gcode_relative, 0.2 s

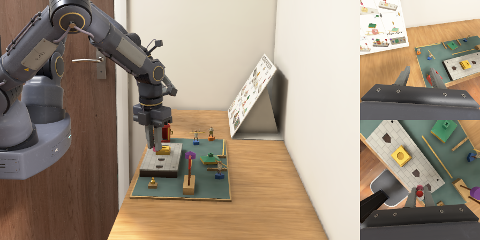R 473 -82 91, 6 9 -99, 82 -57 0, 18. L 482 297 183, 66 -24 -71, -34 -94 0, 52. Base. Camera 627 -1510 550, -5 96 -26, 100 6 1

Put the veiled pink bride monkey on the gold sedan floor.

T1 G91 G1 X3.1 Y19.2 Z2.2 A0.1 B-0.1 C7.5 S15.5
